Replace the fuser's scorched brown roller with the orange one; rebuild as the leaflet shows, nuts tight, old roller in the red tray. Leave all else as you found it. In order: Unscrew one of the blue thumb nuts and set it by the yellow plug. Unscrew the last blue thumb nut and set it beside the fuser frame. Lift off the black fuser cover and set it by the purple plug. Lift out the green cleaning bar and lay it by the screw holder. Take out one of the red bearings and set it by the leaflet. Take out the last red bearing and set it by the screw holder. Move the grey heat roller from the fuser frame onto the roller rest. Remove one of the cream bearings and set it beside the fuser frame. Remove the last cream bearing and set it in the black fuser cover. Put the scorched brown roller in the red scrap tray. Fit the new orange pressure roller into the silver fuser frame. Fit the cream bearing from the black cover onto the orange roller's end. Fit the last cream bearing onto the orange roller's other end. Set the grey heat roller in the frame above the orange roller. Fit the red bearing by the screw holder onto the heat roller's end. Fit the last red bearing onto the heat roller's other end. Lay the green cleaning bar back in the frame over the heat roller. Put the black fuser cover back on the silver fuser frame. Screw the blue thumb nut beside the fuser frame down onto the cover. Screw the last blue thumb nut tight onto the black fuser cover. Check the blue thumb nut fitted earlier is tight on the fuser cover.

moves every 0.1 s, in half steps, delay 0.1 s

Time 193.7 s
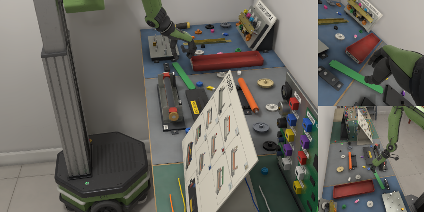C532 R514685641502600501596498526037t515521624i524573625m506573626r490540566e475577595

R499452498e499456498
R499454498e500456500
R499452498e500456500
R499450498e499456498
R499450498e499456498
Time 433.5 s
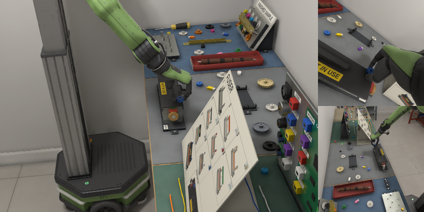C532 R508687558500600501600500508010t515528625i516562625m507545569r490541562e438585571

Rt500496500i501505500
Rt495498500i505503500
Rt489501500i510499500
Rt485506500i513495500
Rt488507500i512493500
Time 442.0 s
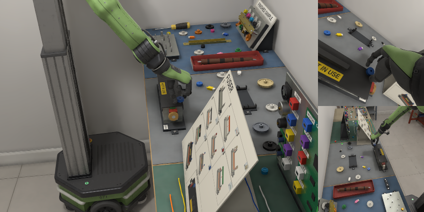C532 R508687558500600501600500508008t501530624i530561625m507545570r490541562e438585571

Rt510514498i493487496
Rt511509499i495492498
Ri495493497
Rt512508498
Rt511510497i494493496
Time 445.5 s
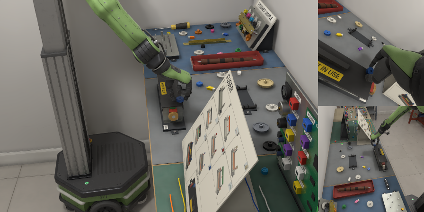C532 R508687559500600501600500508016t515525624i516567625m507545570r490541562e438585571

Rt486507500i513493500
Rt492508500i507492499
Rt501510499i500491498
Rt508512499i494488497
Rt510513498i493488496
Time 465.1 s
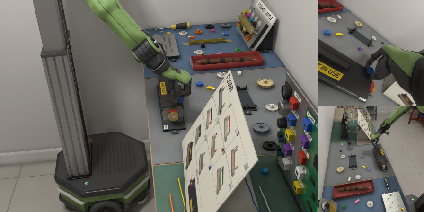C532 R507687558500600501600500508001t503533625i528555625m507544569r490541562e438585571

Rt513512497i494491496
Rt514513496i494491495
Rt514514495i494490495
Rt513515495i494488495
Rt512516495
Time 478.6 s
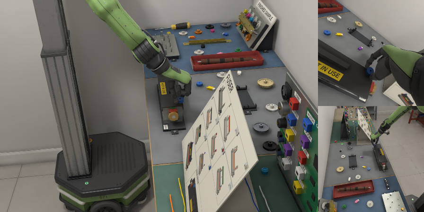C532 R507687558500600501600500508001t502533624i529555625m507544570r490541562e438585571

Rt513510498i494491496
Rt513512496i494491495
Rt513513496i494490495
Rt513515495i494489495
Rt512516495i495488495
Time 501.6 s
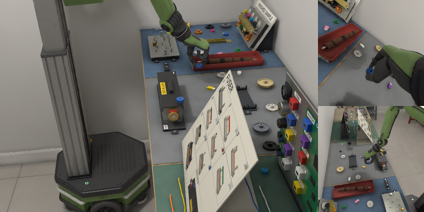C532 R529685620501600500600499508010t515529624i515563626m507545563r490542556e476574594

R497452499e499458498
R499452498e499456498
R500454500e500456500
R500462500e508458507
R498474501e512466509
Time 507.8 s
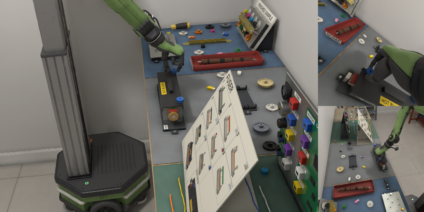C532 R504687612500600500600500508014t515525624i516564625m507544570r490542561e447583573

Rt491500500i509500500
Rt486505500i513496500
Rt486507500i512493500
Rt493508500i506493500
Rt502510499i499490498
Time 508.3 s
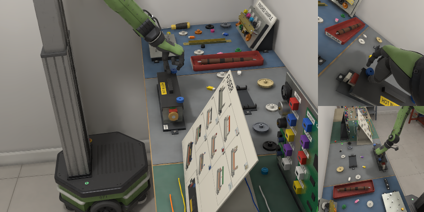C532 R504687612500600500600500508010t500528625i530561625m507544570r490542561e447583573

Rt509513499i494488497
Rt510513498i493488496
Rt511509499i495493497
Rt511509499i495493497
Rt512509498
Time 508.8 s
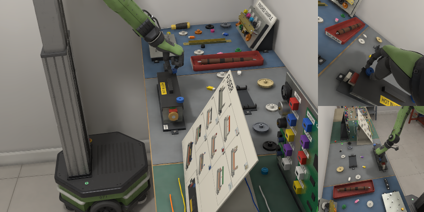C532 R504687612500600500600500508002t502532624i527555624m507544570r490542561e447583573

Rt513510497i495493496
Rt513511497i494493496
Rt513512497i494492496
Rt512513496i495491496
Ri496490496
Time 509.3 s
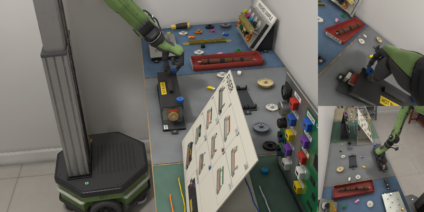C532 R504687612500600500600500508010t510528625i520560625m507544570r490542561e447583573

Rt509514496
Rt503499499i498503500
Rt501496499i499505500
Rt498497499i501505500
Rt493499500i506502500
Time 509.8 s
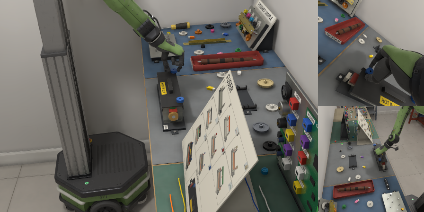C532 R504687612500600500600500508014t516525624i516564625m507544570r490542561e447583573

Rt488503500i512498500
Rt486506500i514494500
Rt490508500i509493500
Rt498509500i502491499
Rt506512499i495489497
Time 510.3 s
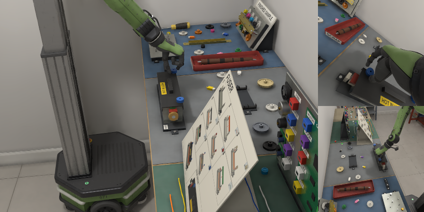C532 R504687612500600500600500508009t501528624i530561625m507544570r490542561e447583573

Rt510513498i493487496
R500500500t512510500i495492498
Rt511509499
Rt512509499i495493497
Rt512510498i494493496
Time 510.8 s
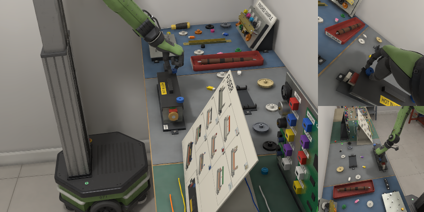C532 R504687612500600500600500508003t503531625i527555625m507544570r490542561e446583573

Rt513510497i494493496
Rt513511497i494492496
Rt512512496i494491496
Rt511513496
Rt509514496
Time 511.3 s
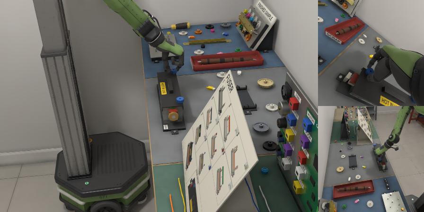C532 R504687612500600500600500508010t510528625i520560625m507544570r490542561e447583573

Rt503500500i498502500
Rt501497500i499505500
Rt500496500
Rt496498500i504503500
Rt490501500i509499500
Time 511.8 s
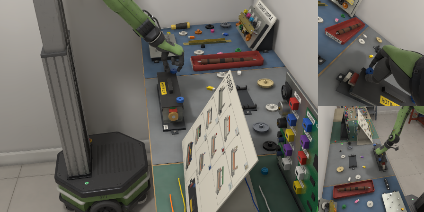C532 R504687612500600500600500508015t515525625i516565625m507544570r490542561e446583573

Rt486505500i513495500
Rt487507500i512493500
Rt495509499i506492499
Rt504511499i498490498
Rt510513498i493488496
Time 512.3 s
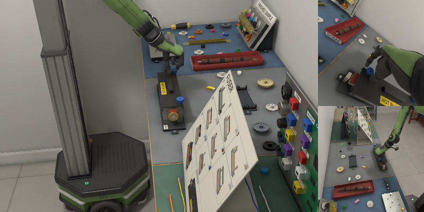C532 R504687612500600500600500508007t499530625i531559625m507544570r490542561e446583573

Rt512509499
hold
Rt511508499i495493497
Rt511509498i494493497
Rt512510498i494493497
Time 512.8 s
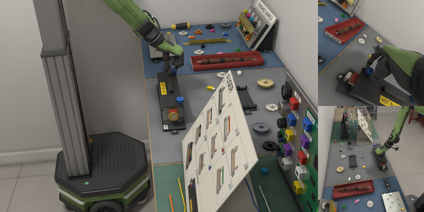C532 R504687612500600500600500508004t503531625i527555624m507544570r490542561e446583573

Rt513511497i494492496
Rt512512496i494491496
Rt512513496
Ri497489496
Rt504501500i497501500
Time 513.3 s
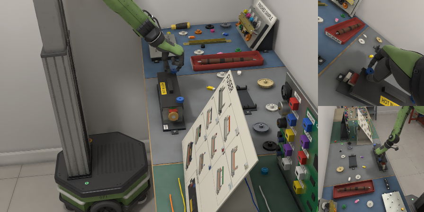C532 R504687612500600500600500508010t512527625i518561625m507544570r490542561e446583573

Rt502498499i498503500
Rt501496499i499505500
Rt498497500i502503500
Rt493500500i508501500
Rt487504500i513497500
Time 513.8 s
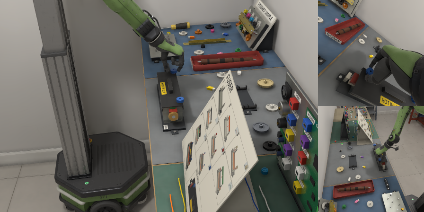C532 R504687612500600500600500508016t515524624i516566625m507544570r490542561e446583573

Rt486507500i513494500
Rt491508500i508493500
Rt500510500i500491499
Rt508512499i495488497
Rt511513498i493487496
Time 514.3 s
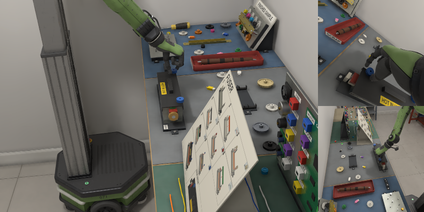C532 R504687612500600500600500508005t500531625i530558625m507544570r490542561e446583573

Rt511509499i495492497
Rt511508499i495493497
Rt512508498i495493496
Rt512509498i494493496
Rt513510497i494492496
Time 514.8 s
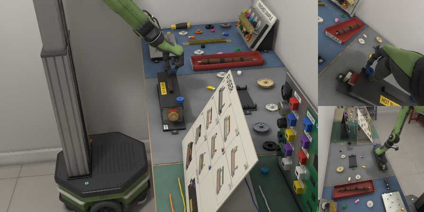C532 R504687612500600500600500508005t504531625i526556625m507544570r490542561e446583573

Ri494492496
Rt511513496i495490496
Rt510514496i496489496
Rt509514496i498489496
Rt503499500i498502500
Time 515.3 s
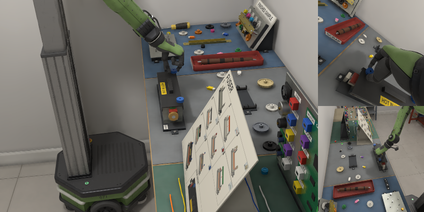C532 R504687612500600500600500508011t513527625i518561625m507544570r490542561e446583573

Rt501496500i499505500
Ri500505500
Rt495498500i505502500
Rt489502500i511498500
Rt485506500i514494500
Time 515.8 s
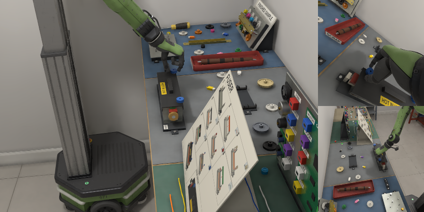C532 R504687612500600500600500508017t514524625i517566625m507544570r490542561e446583573

Rt489508499i511493499
Rt496509499i503492499
Rt505511499i496489498
Rt510513499i493487497
Rt512510499i495491497
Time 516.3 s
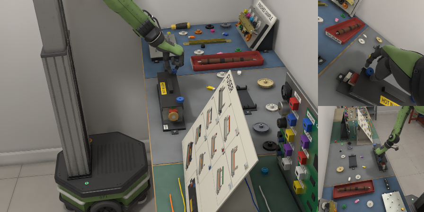C532 R504687612500600500600500508004t501531624i529556624m507544570r490542561e446583573

Rt511508499i495493497
Rt511508499
Rt511509498i494493496
Rt512510497i494493496
Rt513511497i494492496
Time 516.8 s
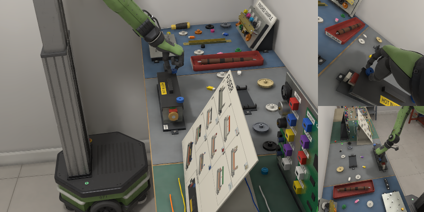C532 R504687612500600500600500508005t504530625i526556625m507544570r490542561e447583573

Rt512512496i494491496
Rt511513496
Ri497489496
Rt503500500i498501500
Rt501497500i499504500
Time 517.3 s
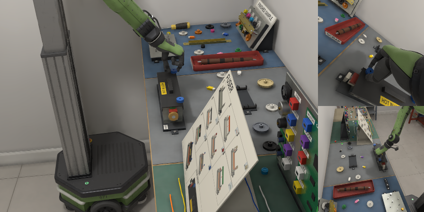C532 R504687612500600500600500508011t515527625i517561625m507544570r490542561e446583573

Rt500496500i499505500
Rt497498500i503503500
Rt491500500i508500500
Rt486505500i513496500
Rt487507500i513493500
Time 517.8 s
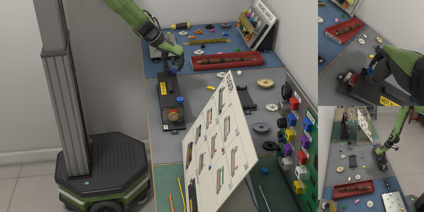C532 R504687612500600500600500508016t512524625i519566625m507544570r490542561e446583573

Rt493508499i507493499
Rt502510499i499490498
Rt508512499i493488497
Rt510513498i493488496
Rt511509499i495493497
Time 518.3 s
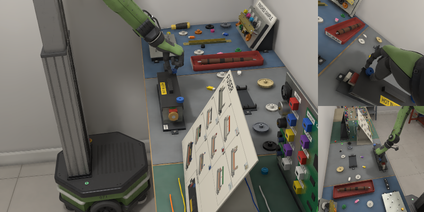C532 R504687612500600500600500508003t501532625i528555624m507544570r490542561e446583573

Rt511509499
Rt512509498i495493497
Rt512510497i494493496
Rt513510497i494492496
Rt512512496i494491496
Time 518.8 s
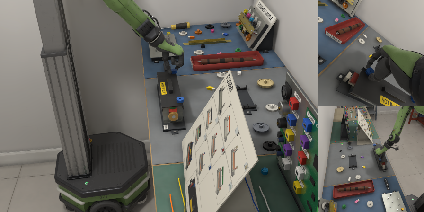C532 R504687612500600500600500508006t505530625i525557625m507544570r490542561e446583573

Rt511513496i495490496
Rt509514496
Rt508514496
Rt502499500i499503500
Rt501496499i499505500
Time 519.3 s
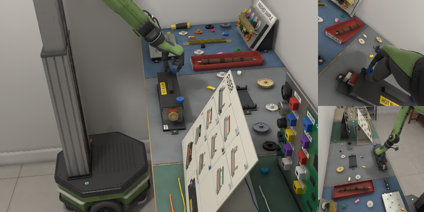C532 R504687612500600500600500508011t515527625i516561625m507544570r490542561e446583573

Rt499496500i501505500
Rt493499500i506502500
Rt487503500i511498500
Rt485507500i513494500
Rt490508500i509492500
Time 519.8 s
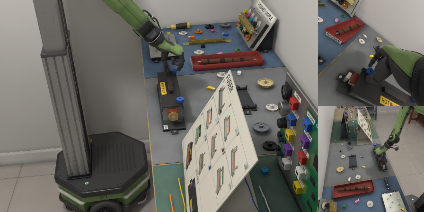C532 R504687612500600500600500508016t509524625i522566625m507544570r490542561e446583573

Rt499509500i502491499
Rt507512499i496489497
Rt510513498i493488496
Rt512509499i495492497
hold
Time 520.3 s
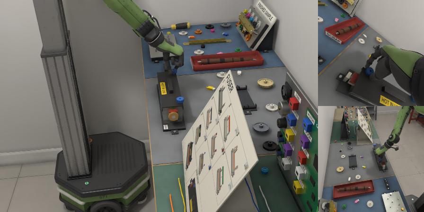C532 R503687612500600500600500508002t502533625i528555624m507544570r490542561e446583573

Rt512508498i495493497
Rt512509498i494493497
Rt512510497i493493496
Rt512511497i494492496
Rt512513496i495491496
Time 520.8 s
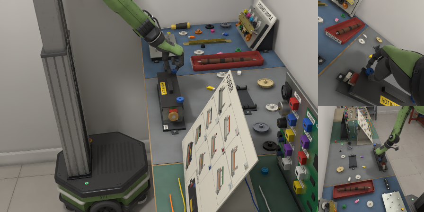C532 R504687612500600500600500508008t506529625i523558625m507544570r490542561e446583573

Ri496490496
Rt509514496
Rt503500499i498502500
Rt501497499i499504500
Rt500496499i500505500
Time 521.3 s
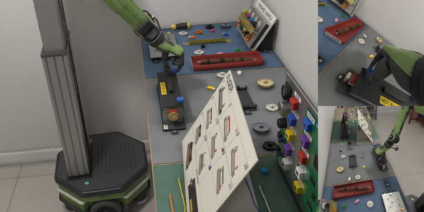C532 R504687612500600500600500508011t515527625i516562625m507544570r490542561e446583573

Rt496498500i504503500
Rt490501500i510499500
Rt486505500i514495500
Rt487507500i512493500
Rt494508500i505492499
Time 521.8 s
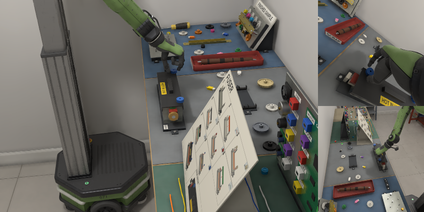C532 R504687612500600500600500508014t506525624i525564625m507544570r490542561e446583573

Rt503511500i497490498
Rt509513499i493487497
Rt512510499
Ri495493497
Rt512509499
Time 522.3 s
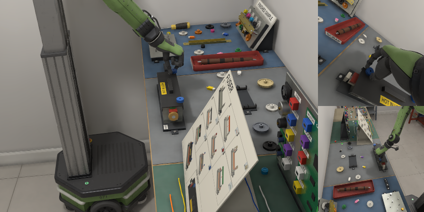C532 R503687612500600500600500508002t502532625i528555625m507544570r490542561e446583573

Rt512509498i494493496
Rt512510497i494493496
Rt513511497i494492496
Ri495491496
Rt511513496i496490496
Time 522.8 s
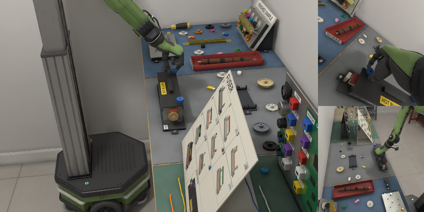C532 R504687612500600500600500508008t507528625i522559625m507544570r490542561e447583573

Rt510514496i497489496
Rt504501499i496501500
Rt502498499i498503500
Rt501496499i500505500
Rt498497500i502504500
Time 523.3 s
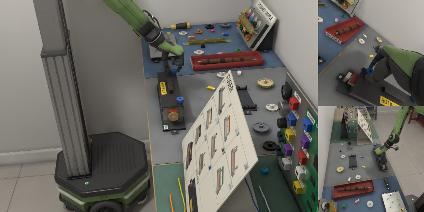C532 R504687612500600500600500508013t515526624i515563625m507544570r490542561e446583573

Rt492499500i507501500
Rt487504500i512497500
Rt486507500i514493500
Rt492508500i509492500
Rt500510500i501491499
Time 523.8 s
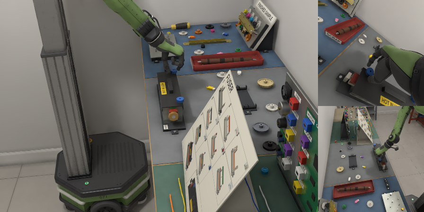C532 R504687612500600500600500508012t503527624i527563625m507544570r490542561e446583573

Rt508512499i494488497
Rt510513498i492488496
Rt511509499i494492497
Rt511508499i495493497
Rt512509499
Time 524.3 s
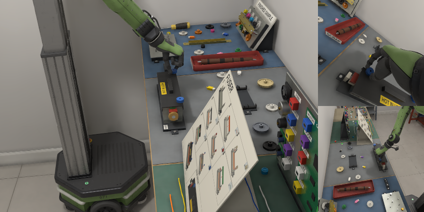C532 R503687612500600500600500508003t502532624i527556625m507544570r490542561e446583573

Rt512510498i495493496
Rt512511497i494492496
Rt513511496i494492496
Rt512512496i495490496
Ri496489496
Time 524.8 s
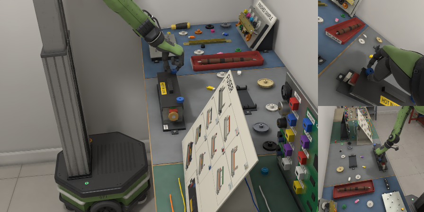C532 R504687612500600500600500508009t509528625i521560625m507544570r490542561e447583573

Rt508514496
Rt502500500i498502500
Rt500496500i500505500
Rt499496500i501505500
Rt494498500i505503500
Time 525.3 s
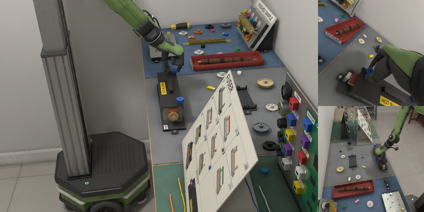C532 R504687612500600500600500508013t516526625i515564625m507544570r490542561e446583573

Rt489502500i511499500
Rt485506500i513494500
Rt489508499i511492499
Rt496509499i503491499
Rt505511499i497489498
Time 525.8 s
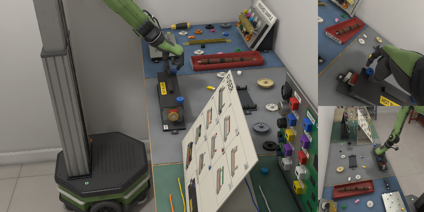C532 R504687612500600500600500508010t501528625i529561625m507544570r490542561e446583573

Rt510513499i493488497
Rt511509499
Rt511509499i495493497
Ri495493497
Rt511509498i494493496
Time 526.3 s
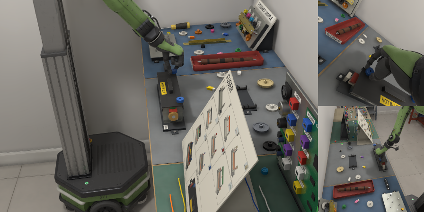C532 R504687612500600500600500508003t503531625i527555625m507544570r490542561e446583573

Rt512510497i494493496
Rt513511497i494492496
Rt512512496i495491496
Rt511513496i496490496
Rt509514496
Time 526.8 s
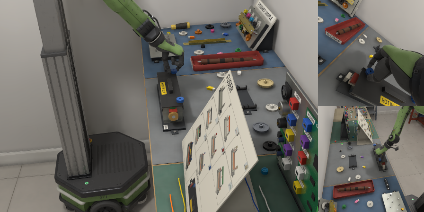C532 R504687612500600500600500508010t511528625i520560625m507544570r490542561e446583573

Rt503500500i497501500
Rt500497500i498504500
Rt500496500i499505500
Rt497498499i503503499
Rt491500500i509500500
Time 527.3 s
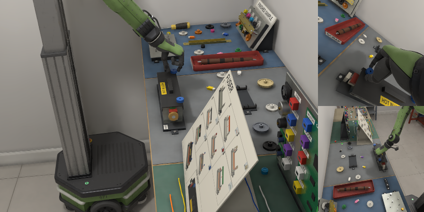C532 R504687612500600500600500508015t515525625i515565625m507544570r490542561e446583573

Rt486505500i513496500
Rt486507500i512493500
Rt493508500i506492500
Rt502510499i499491498
Rt509512499i494488497
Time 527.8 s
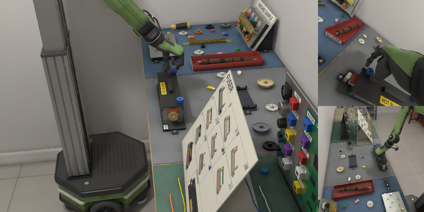C532 R504687612500600500600500508008t500530625i530560625m507544570r490542561e446583573

Rt510513498i493488496
Rt511509499i495492498
Rt511508499i495493497
Rt512508498
Rt513510498i495493496
